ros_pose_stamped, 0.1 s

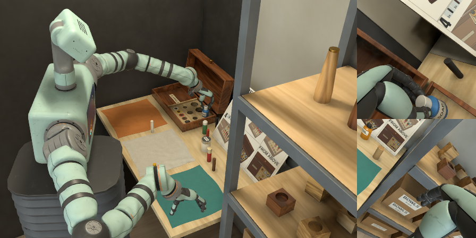R 400 -259 202, 0 0 -100, 99 17 0, 81, tips 13 -10 103, 18 89 104, 3 90 105. L 558 499 87, 0 -2 -100, -99 -14 0, 14, tips 12 -22 105, 18 -49 105, 3 -48 105. Base. Camera 313 -1149 1218, 5 81 -59, 100 -6 0
right_pose: {position: {x: 0.3998, y: -0.2587, z: 0.2022}, orientation: {x: -0.644, y: -0.765, z: 0.000, w: 0.001}}
right_gripper: {position: 0.0806}
right_thumb: {thumb_x: 0.0127, thumb_y: -0.0104, thumb_z: 0.1033}
right_index: {index_x: 0.0178, index_y: 0.0890, index_z: 0.1043}
right_middle: {middle_x: 0.0034, middle_y: 0.0897, middle_z: 0.1053}
left_pose: {position: {x: 0.5577, y: 0.4990, z: 0.0874}, orientation: {x: 0.756, y: -0.654, z: 0.005, w: 0.006}}
left_gripper: {position: 0.0138}
left_thumb: {thumb_x: 0.0123, thumb_y: -0.0221, thumb_z: 0.1046}
left_index: {index_x: 0.0180, index_y: -0.0495, index_z: 0.1052}
left_middle: {middle_x: 0.0032, middle_y: -0.0476, middle_z: 0.1052}
base: {forward: 0.0000, left: 0.0000, turn_left: 0.000}

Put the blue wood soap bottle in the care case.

right_pose: {position: {x: 0.3998, y: -0.2584, z: 0.2023}, orientation: {x: -0.643, y: -0.765, z: -0.001, w: 0.001}}
right_thumb: {thumb_x: 0.0126, thumb_y: -0.0103, thumb_z: 0.1033}
right_middle: {middle_x: 0.0034, middle_y: 0.0896, middle_z: 0.1053}
left_pose: {position: {x: 0.5577, y: 0.4990, z: 0.0863}, orientation: {x: 0.756, y: -0.655, z: 0.005, w: 0.006}}
left_gripper: {position: 0.0148}
left_thumb: {thumb_x: 0.0124, thumb_y: -0.0212, thumb_z: 0.1045}
left_index: {index_x: 0.0181, index_y: -0.0510, index_z: 0.1052}
left_middle: {middle_x: 0.0032, middle_y: -0.0491, middle_z: 0.1052}
base: {forward: 0.0001, left: -0.0002, turn_left: -0.001}
